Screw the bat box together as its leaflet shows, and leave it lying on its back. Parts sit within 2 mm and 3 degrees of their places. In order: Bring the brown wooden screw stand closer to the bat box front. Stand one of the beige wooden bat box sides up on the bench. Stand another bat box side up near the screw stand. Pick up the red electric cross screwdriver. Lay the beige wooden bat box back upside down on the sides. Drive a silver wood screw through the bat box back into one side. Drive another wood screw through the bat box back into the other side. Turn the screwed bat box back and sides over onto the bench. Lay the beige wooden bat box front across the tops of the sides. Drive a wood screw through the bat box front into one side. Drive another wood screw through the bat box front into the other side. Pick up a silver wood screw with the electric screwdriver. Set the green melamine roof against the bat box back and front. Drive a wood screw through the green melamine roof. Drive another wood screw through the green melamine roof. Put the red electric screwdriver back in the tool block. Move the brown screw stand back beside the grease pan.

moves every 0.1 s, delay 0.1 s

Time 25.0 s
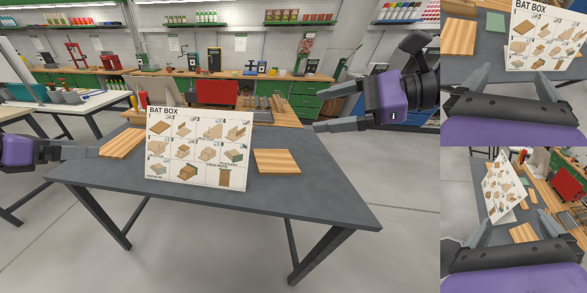C535 R558532336430546554535457583094e631558249 L410556328534556576593493464094e367582229 E500535

hold
R500498500 L500498500
R500494500e500494500 L500494500e500494500
R500488500e500488500 L500488500e500488500
R500482499e500481499 L500482500e500481499
R500476499e500477500 L500476500e500477501
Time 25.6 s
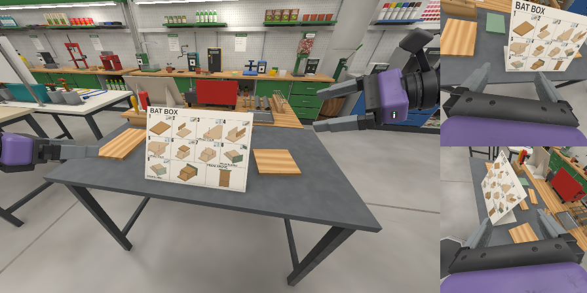C535 R558532336430546554535457583094e631557249 L410555328534556576593493464094e367580229 E500535

R500470499e499473501 L500470500e500473502
R500470500e499472502 L500469500e500472502
R500471500e499473501 L500472500e500473501
R500475500e500475500 L500476500e500476500
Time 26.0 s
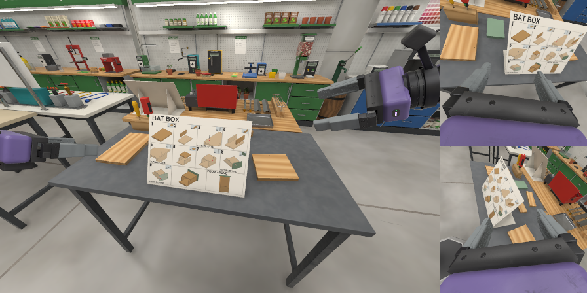C535 R558530336430546554535457583094e630556250 L410554328534555576593493464094e366579230 E500535

R500476500e500475500 L500476500e500476500
R500476500e500475500 L500475500e500475499
R500476500e500476500 L500475499e500475499
R500476500e500477500 L500477499e500477499
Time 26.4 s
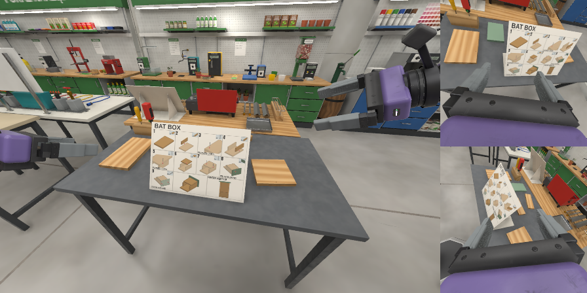C535 R558530336430546554535457583094e630556250 L410554328534555576593493464094e366579230 E500535

R500476500e500476500 L500476500e500477500
R500475500e500475500 L500475500e500476501
R500474500e500475500 L500474500e500474501
R500476500e500476500 L500477500e500476499
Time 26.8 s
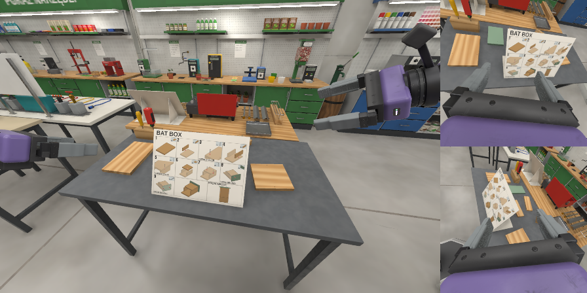C535 R558530336430546554535457583094e630556250 L410554328534556576593493464094e367579230 E500535

R500477500e500477500 L500477500e500476499
R500478500e500477500 L500478500e500477499
R500477500e500477500 L500477500e500477500
R500477500e500477500 L500477500e500478500
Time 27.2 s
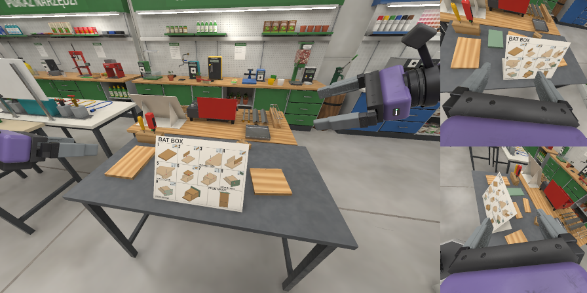C535 R558530336430546554535457583094e630556250 L410554328534556576593493464094e366579229 E500535

R500477500e500477500 L500476500e500477500
R500478500e500477500 L500477500e500477500
R500480500e501479499 L500481500e500479498
R500486500e502483498 L500486500e500484497
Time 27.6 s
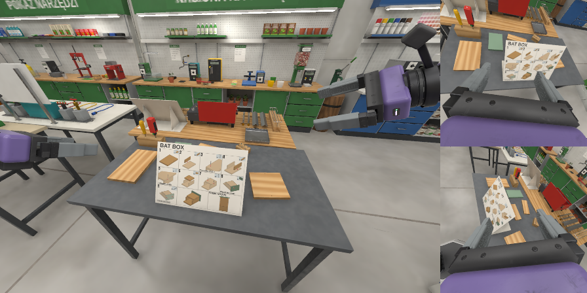C535 R558530336430546554535457583094e630556250 L410554328534556576593493464094e366579229 E500535

R500492500
hold
hold
L500499500
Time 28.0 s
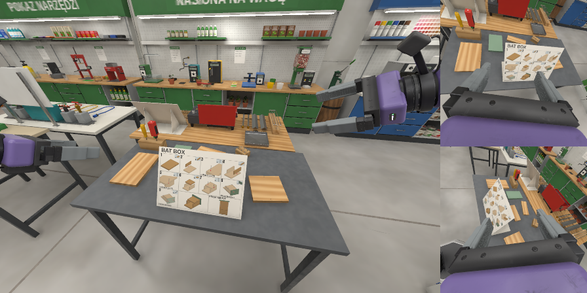C535 R558532336430546554535457583094e631559250 L410556328534556576593493464094e367582229 E500535

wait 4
R500500500
hold
hold
hold
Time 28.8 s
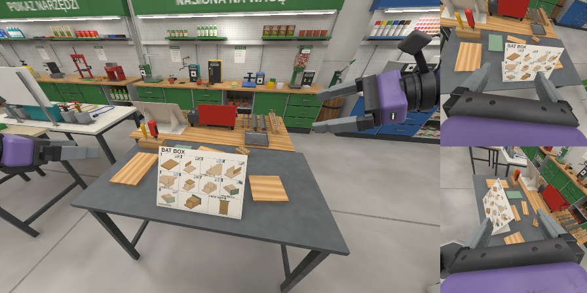C535 R558532336430546554535457583094e631558249 L410556328534556576593493464094e367582229 E500535

B506500494
B519500482
R501501502 B535499466
R502503507 L502502508 B548498453
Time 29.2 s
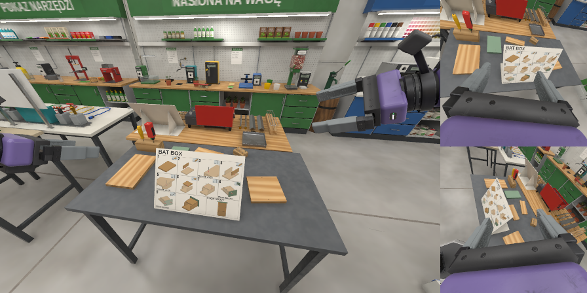C535 R558532336430546555535456582094e631559252 L410555328534555576593493464094e367582231 E500535

R503504509 L503503510 B558497444
B562497441
B561497442
B555497447
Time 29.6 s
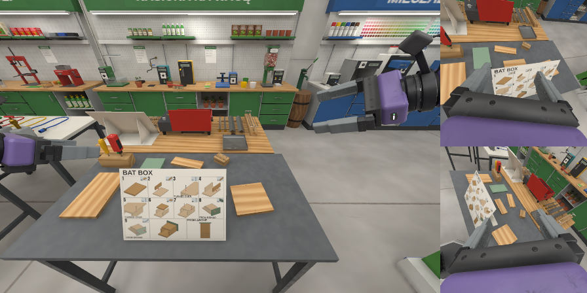C535 R558533336430546554535457583094e631559248 L410556328534556576593493464094e367582228 E500535

B544498457
B530499472
hold
R498497494 L498498493
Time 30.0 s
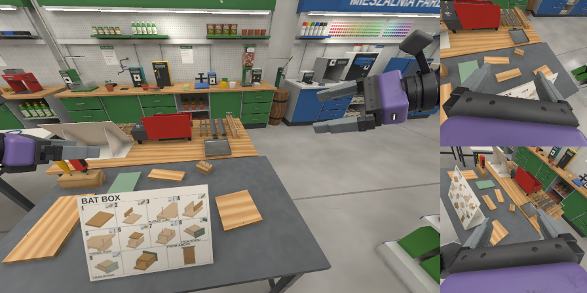C535 R558533336430546554535457583094e630558247 L410556327534556576593493464094e366581227 E500535

hold
hold
hold
L501501505
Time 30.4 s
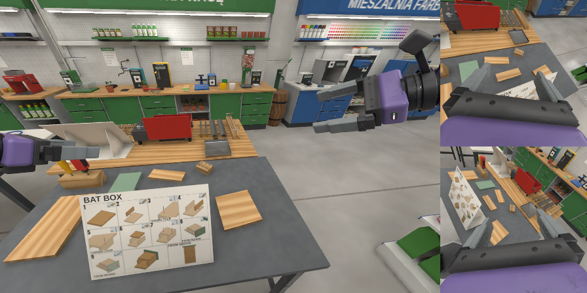C535 R558532336430546554535456583094e631559250 L410556328534555576593493464094e367582230 E500535

hold
hold
hold
hold
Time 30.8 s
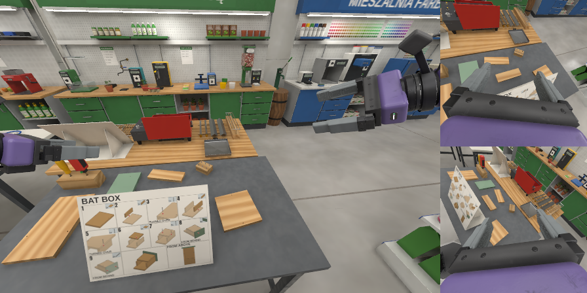C535 R558532336430546554535457583094e631559250 L410556328534556576593493464094e367582229 E500535

hold
R500501502
R500503502501501500500
R495519508504506497500
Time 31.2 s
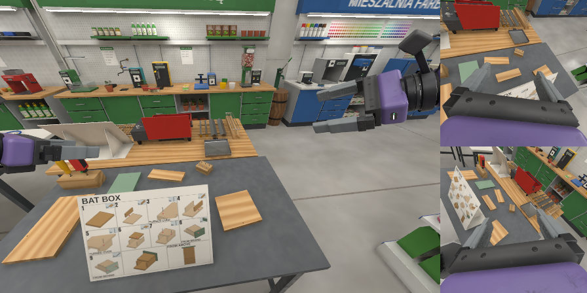C535 R558532336430546554536456583094e631559249 L410556328534556576593493464094e366582229 E500535

R491537516508512494500
R486552523510516492500
R484556525510518492496
R482557524508518493500
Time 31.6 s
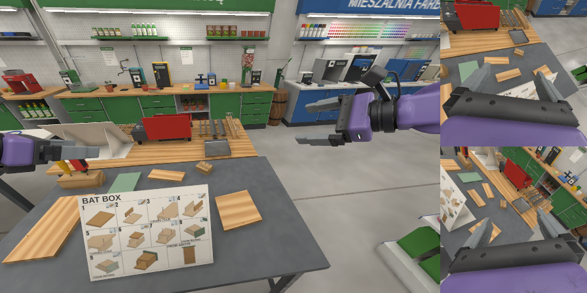C535 R554548343444545570545445571094e632563248 L410556328534556576593493464094e367582229 E500535

R480557522505519494500
R479557520502519495500
R478556520499519496500
R477557520496519498500
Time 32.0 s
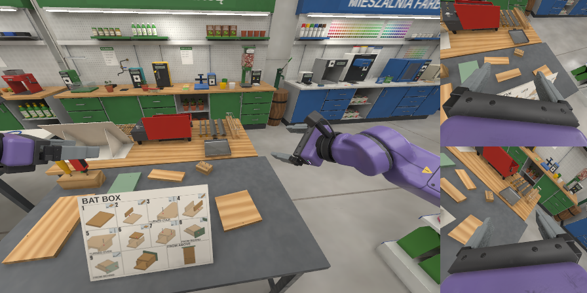C535 R547568351465545582555439557090e630560254 L410556328534556576593493464094e367582229 E500535

R476557520494519500500
R474558519491518502500
R474557518489517503500e466486551
R473558517487516504500
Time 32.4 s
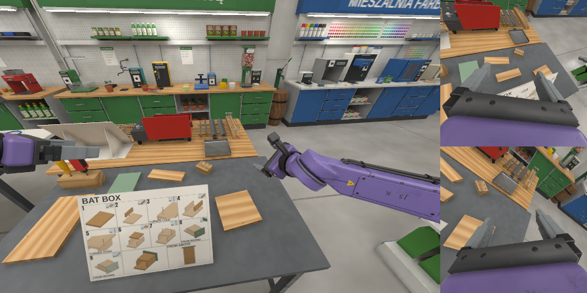C535 R538589358482553583568445549090e620553270 L410556328534556576593493464094e367582229 E500535

R473558517485515505500
R472558517484514507500
R472557517484513508500
R472558516484513508500
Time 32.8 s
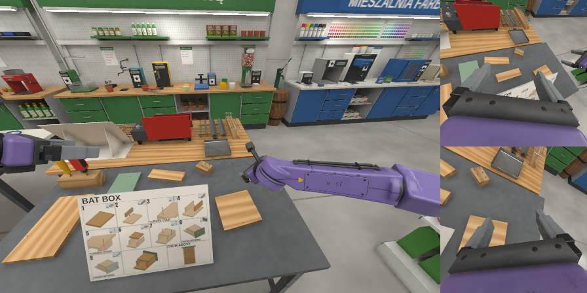C535 R528609364492567574580460545090e606553286 L410556328534556576593493464094e367582229 E500535

R472558516483512508500
R472558516483512509500
R471557517483511510500
R471557517483511510500
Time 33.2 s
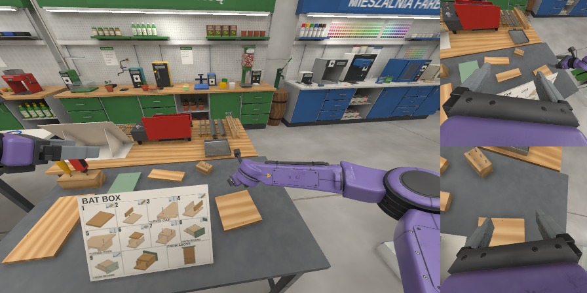C535 R518630369494580559589477539090e592562298 L410556328534556576593493464094e367582229 E500535

R471557517483510510500
R472556517483510510500
R474553515485509510500
R481536511490506507500
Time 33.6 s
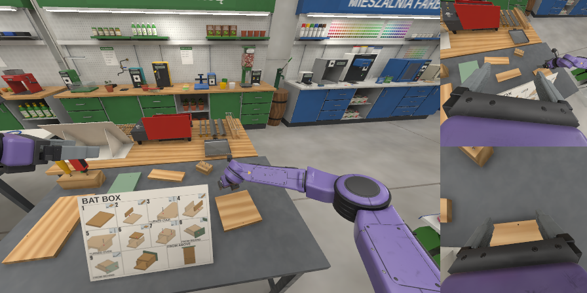C535 R508650375491590542595495531090e577576304 L410556328534556576593493464094e367582229 E500535

R490518505495503504500
R497503502
hold
hold
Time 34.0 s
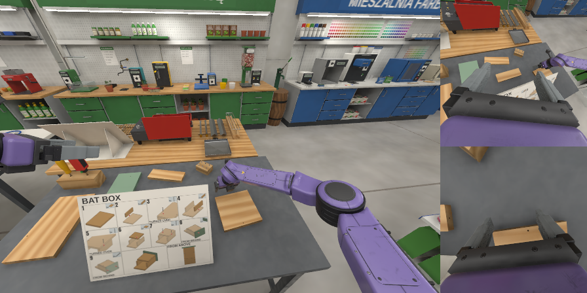C535 R505655377489592538596500528090e574580305 L410556328534556576593493464094e367582229 E500535

hold
hold
R500509500
R501517499
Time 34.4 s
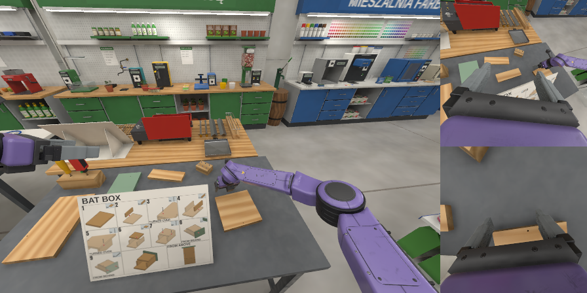C535 R505655377489592538596500528090e574580305 L410556328534556576593493464094e367582229 E500535

R501523498
R500522497
R500515489500498500500
R501507479500495500500
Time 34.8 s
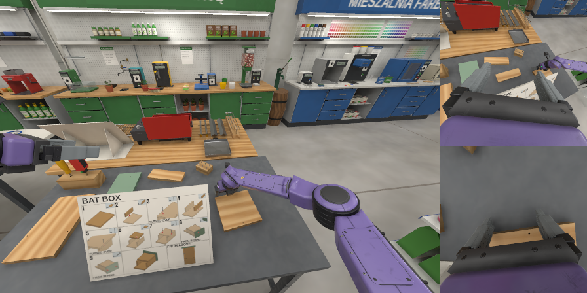C535 R505663375489592538596500529090e573584305 L410556328534556576593493464094e367582229 E500535

R501500466500490500500
R501500456500486500500
R501500452500483500500
R503501451499482500500
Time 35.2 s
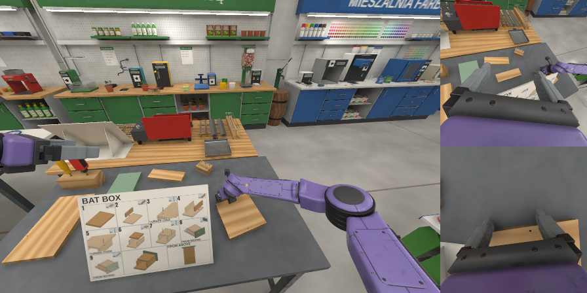C535 R506663362483592536590500543090e583581303 L410556328534556576593493464094e367582229 E500535

R506501451499482500500e531496489
R509501451499482499500e532496487
R512501451499482499500
R515500453499481500500
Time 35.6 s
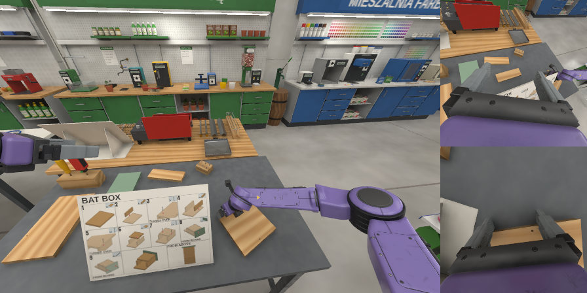C535 R508662345476592532579500562090e594579298 L410555328534556576593493464094e367582229 E500535

R518501454499481500500
R520502455499481500500
R521501457500481500500
R521501460500482499500
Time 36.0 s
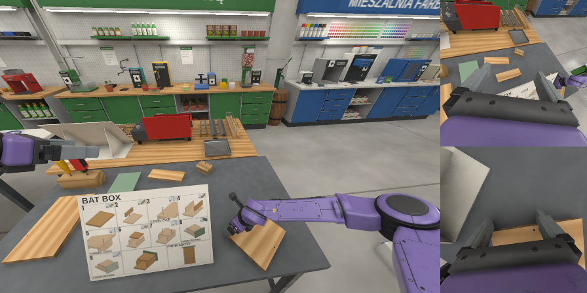C535 R515662329468592525562500578090e605577292 L410556328534556576593493464094e367582229 E500535

R516501473499488499500
R509501486
hold
hold
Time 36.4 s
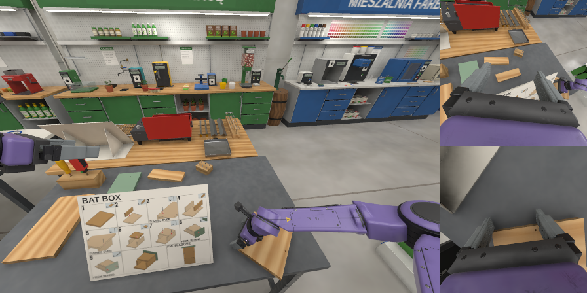C535 R519663322467592521553500585090e610576288 L410555328534555576593493464094e367582229 E500535

R500501500500500500500
hold
R500500500
R502500498500499500500
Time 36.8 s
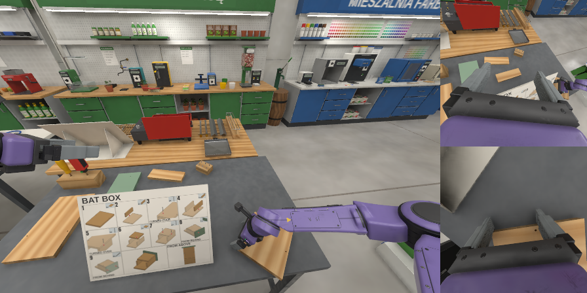C535 R519663322467592521553500585090e610576288 L410555328534556576593493464094e367582229 E500535

R510500486500493500500
R520500472500487500500
R529500463499483500500
R533500460499482500500
